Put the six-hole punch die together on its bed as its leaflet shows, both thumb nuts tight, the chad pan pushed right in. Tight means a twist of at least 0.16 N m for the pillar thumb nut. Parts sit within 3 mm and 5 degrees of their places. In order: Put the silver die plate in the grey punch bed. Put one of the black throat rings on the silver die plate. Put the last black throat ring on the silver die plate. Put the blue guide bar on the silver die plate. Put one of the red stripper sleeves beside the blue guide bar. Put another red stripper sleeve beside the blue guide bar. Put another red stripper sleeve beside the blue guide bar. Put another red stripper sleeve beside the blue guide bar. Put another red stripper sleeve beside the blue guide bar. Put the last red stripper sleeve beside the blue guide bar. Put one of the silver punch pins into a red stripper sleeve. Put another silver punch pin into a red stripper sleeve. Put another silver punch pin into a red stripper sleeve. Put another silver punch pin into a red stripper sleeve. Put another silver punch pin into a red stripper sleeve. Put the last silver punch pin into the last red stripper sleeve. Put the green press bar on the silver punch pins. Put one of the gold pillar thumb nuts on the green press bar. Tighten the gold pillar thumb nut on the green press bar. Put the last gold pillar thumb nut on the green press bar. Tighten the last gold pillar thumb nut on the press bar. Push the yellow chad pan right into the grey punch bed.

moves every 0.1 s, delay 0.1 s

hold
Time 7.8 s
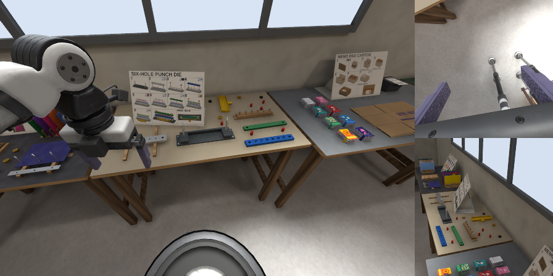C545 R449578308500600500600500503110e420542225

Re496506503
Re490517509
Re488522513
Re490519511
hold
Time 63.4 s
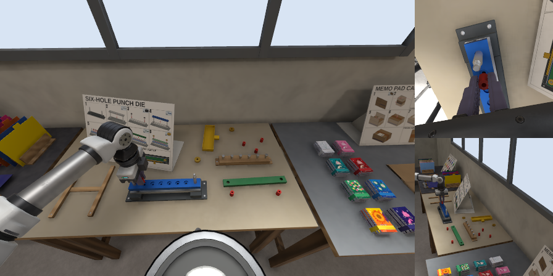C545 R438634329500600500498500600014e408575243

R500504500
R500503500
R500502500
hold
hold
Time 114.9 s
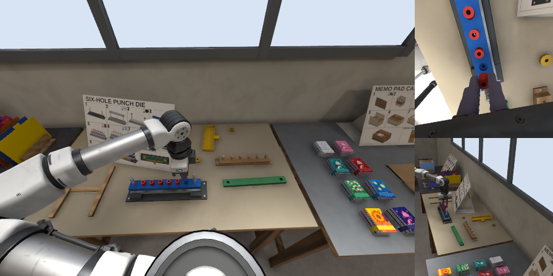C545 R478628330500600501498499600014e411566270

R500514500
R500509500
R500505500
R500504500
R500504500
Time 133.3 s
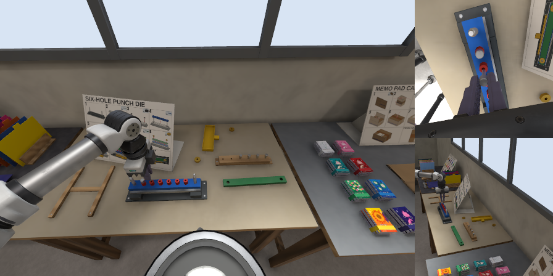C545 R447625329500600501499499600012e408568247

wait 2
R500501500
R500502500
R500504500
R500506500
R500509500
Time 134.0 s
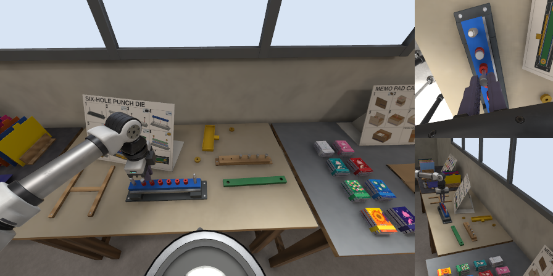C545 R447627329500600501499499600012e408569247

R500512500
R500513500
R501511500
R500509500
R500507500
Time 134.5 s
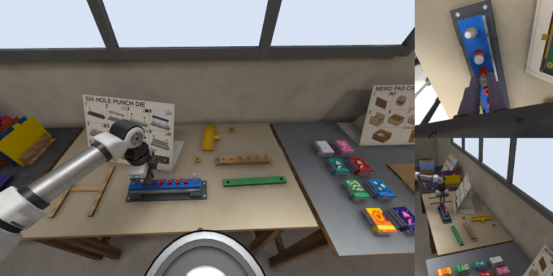C545 R447633329500600501499499600012e408571247

R500505500
hold
R500501500
hold
hold
R500500500500500500516
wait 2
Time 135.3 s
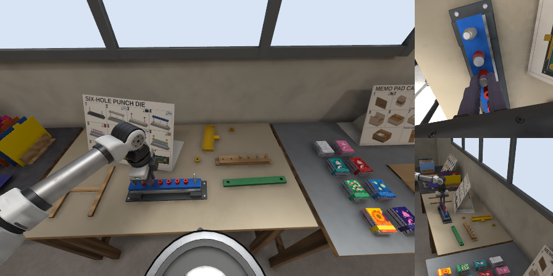C545 R447634329500600501499499600012e408573247

hold
hold
hold
R500497500
R500491500
R504484502500500500506
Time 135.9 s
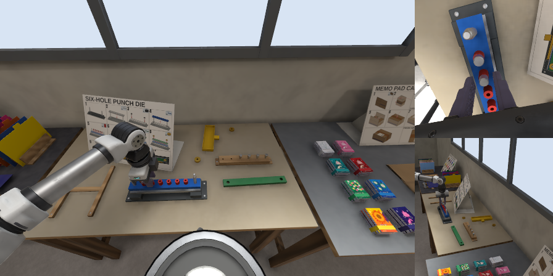C545 R447634329500600501499499600028e408572247

R513480506
R526484511
R539494516
R546502519
R548504520
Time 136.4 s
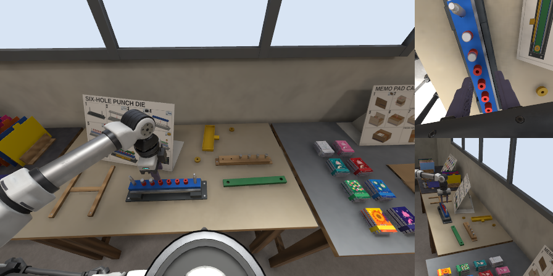C545 R457627333500600501499499600034e409568257

R549504520e510500552
R549505521e513501552
R549505521e517501552
R548505521e521500551
R548505520500500500500e524501550
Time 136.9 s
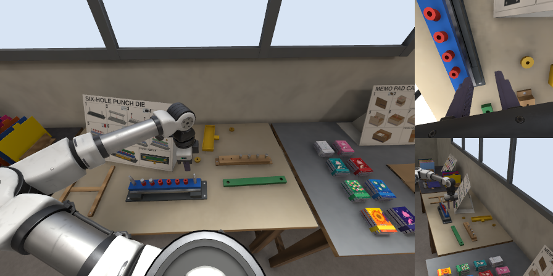C545 R483629344500600501499499600034e415567284

R548505520
R548504520
R548504521
R548505521
R549505520
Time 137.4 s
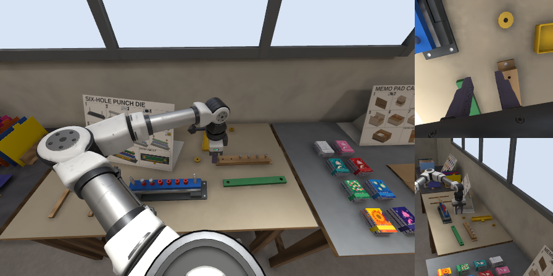C545 R509632354500600500499500600034e431567309

R547505519
R543504519
R536505516
R528507512
R519509508
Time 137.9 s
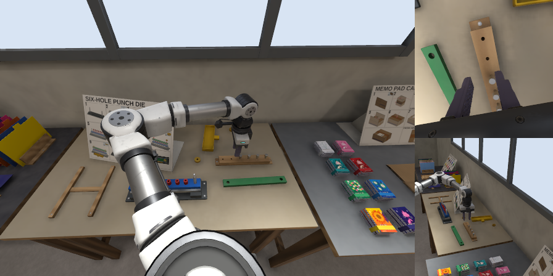C545 R533634364500600500499500600034e451569326

R510508504
R503506502
hold
R500501500
hold
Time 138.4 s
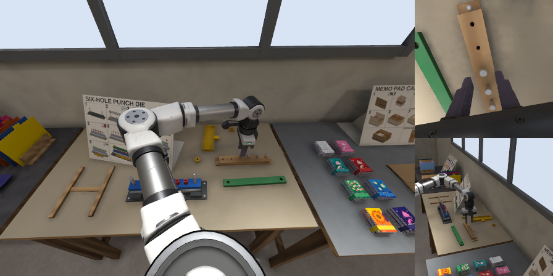C545 R538638366500600501499499600034e456571329

hold
R500505500
R500511500
R501515500
R501516500500499500500
R500514499
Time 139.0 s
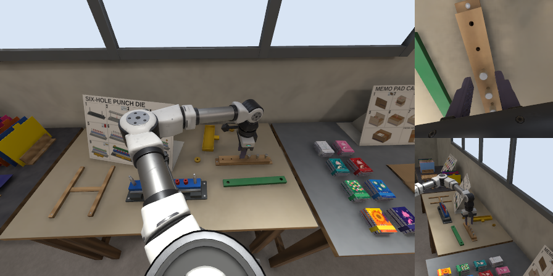C545 R539642366500600501499499600034e456573330

R499509500
R500504500
hold
hold
R500500500500500500466
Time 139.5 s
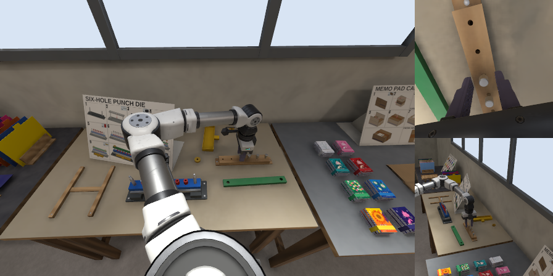C545 R539646366500600501498499600034e456575330

hold
hold
hold
hold
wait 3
R500493500
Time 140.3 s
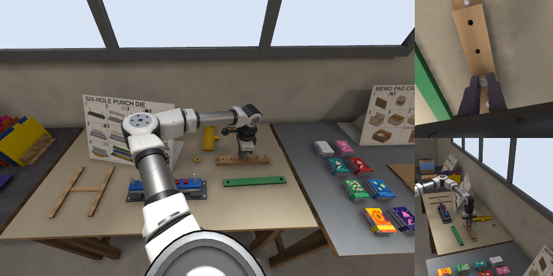C545 R539646366500600501498499600012e456575330

R499484500
R495476498
R488472495
R473477487
R458484481
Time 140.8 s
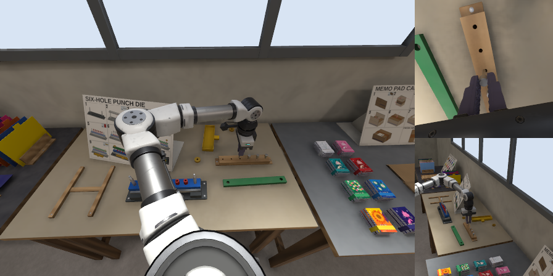C545 R536637365500600501498499600012e454570328

R451488478
R450489477e458498463
R450489477e461497460
R450490477e463495456
R450490477e465497453
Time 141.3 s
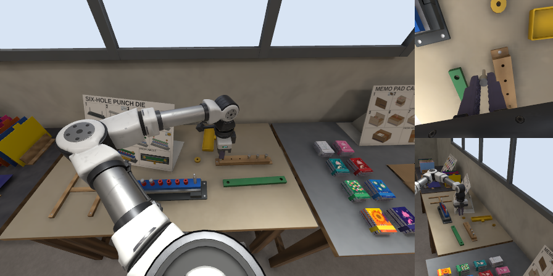C545 R511630354500600501498499600012e432567310

R450489477e469498451
R450489477
R450489477
R450490477
R450490477
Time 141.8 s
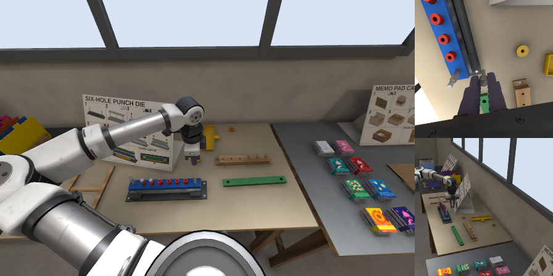C545 R484624342500600501498499600012e415565283

R451490478
R454491479
R461497482
R469504486
R482511492
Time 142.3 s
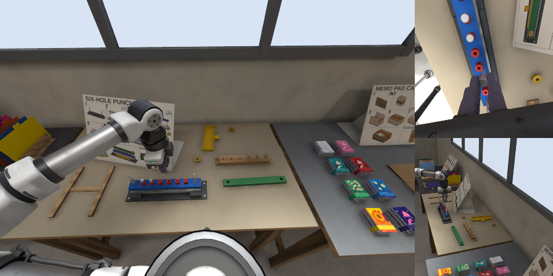C545 R460620331500600501498499600012e409566256

R493514497
R499512499
R500508500
hold
R500501500500501500500
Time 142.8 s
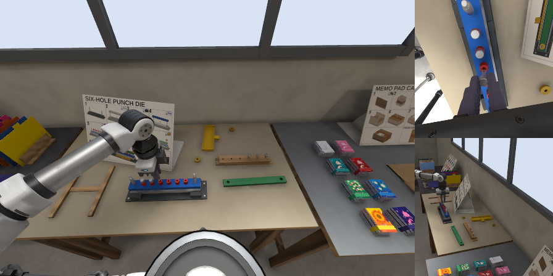C545 R455625329499600500498500600012e408569252

R500500500
hold
hold
R500501500
R500502500
R500504500
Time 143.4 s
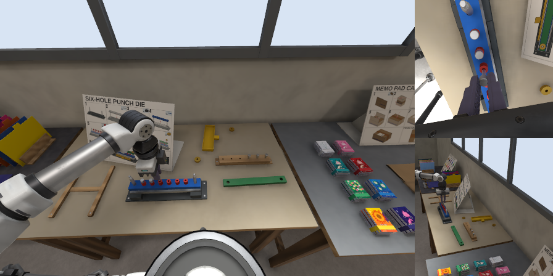C545 R455626329499600500499500600012e408570252

R500506500
R500509500
R500511500
R501512500
R501512500
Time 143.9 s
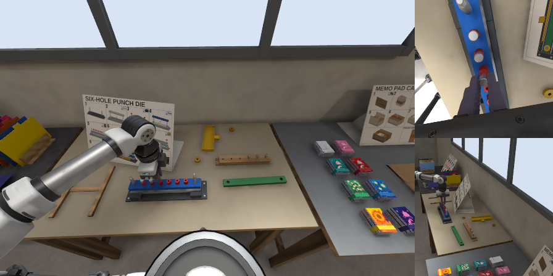C545 R455630329499600500499500600012e408572252

R500510500
R500507500
R500504500
R500502500
hold
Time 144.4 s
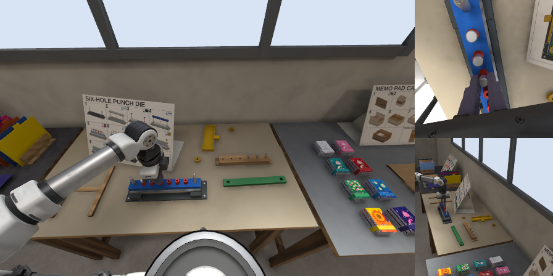C545 R455634329499600500499500600012e408574252

hold
hold
R500500500500500500516
hold
hold
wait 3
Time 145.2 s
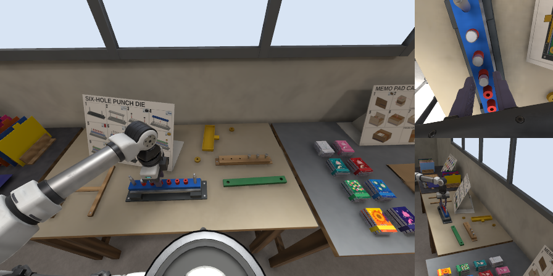C545 R455634329499600500499500600028e408574252

R500497500
R500490500
R505482502500500500506
R515476506
R527476512
R539482517
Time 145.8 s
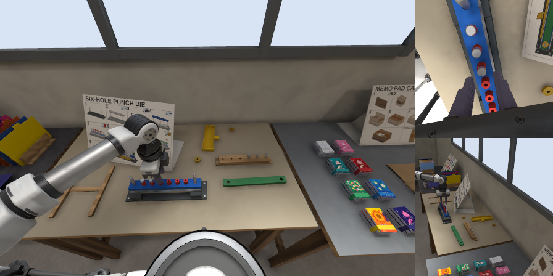C545 R458627330499600500499500600034e408570255

R547488519
R550491520
R549495521
R549500521
R550505520
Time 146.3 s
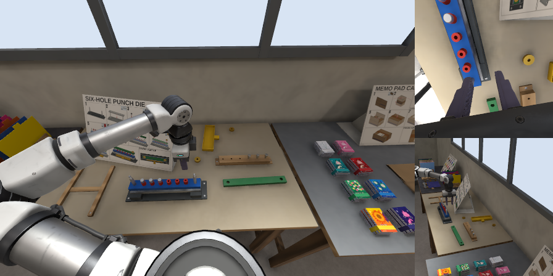C545 R482621340499600500499500600034e414563280

R550509520
R549511520
R549511521
R549511521
R549511520e536508541
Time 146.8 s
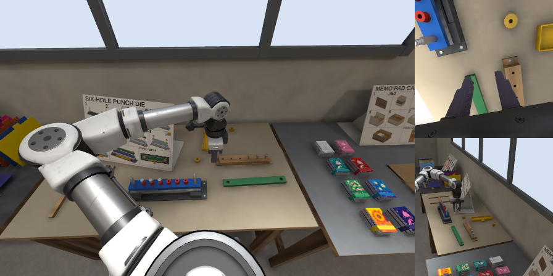C545 R508625351499600500499500600034e430563306

R548511520
R548512520
R547511519
R544510518
R538510516
